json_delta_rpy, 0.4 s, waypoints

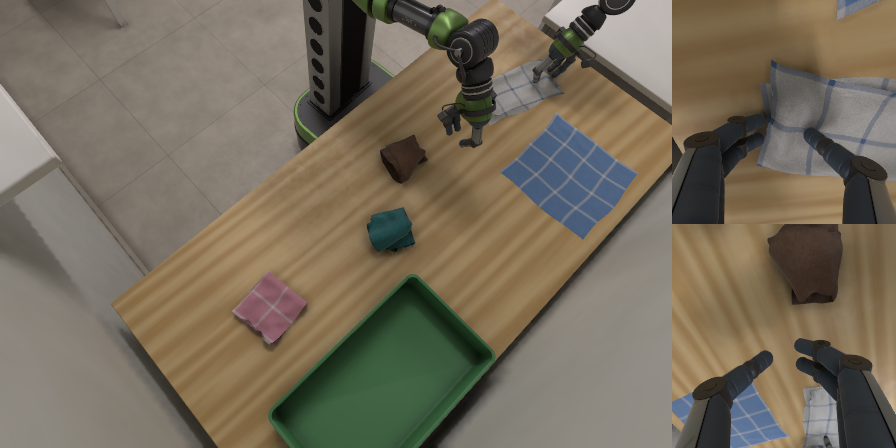R 496 -251 902, 0 0 -100, -94 33 0, 24, tips 0 -21 145, 12 20 147, -12 20 147. L 534 148 800, 0 -1 -100, -32 -95 1, 42, tips 0 30 145, 12 -29 147, -12 -29 147. Base. Camera 640 -835 1750, -22 24 -94, 72 69 1

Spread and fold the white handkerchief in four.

{"right": {"position": {"x": 0.0, "y": 0.1, "z": 0.0}, "thumb": {"thumb_x": 0.0, "thumb_y": 0.6, "thumb_z": 0.2}, "index": {"index_x": 0.0, "index_y": 0.1, "index_z": -0.1}, "middle": {"middle_x": 0.0, "middle_y": -0.4, "middle_z": 0.2}}, "left": {"position": {"x": 0.2, "y": -0.5, "z": -4.9}, "rotation": {"roll": 0.0, "pitch": -0.1, "yaw": 0.0}, "grip": 0.34, "thumb": {"thumb_x": 0.0, "thumb_y": 0.1, "thumb_z": 0.0}, "index": {"index_x": 0.0, "index_y": -0.5, "index_z": -0.1}, "middle": {"middle_x": 0.0, "middle_y": -0.1, "middle_z": -0.1}}, "base": {"forward": 0.1, "left": 0.0, "turn_left": 0.0}}
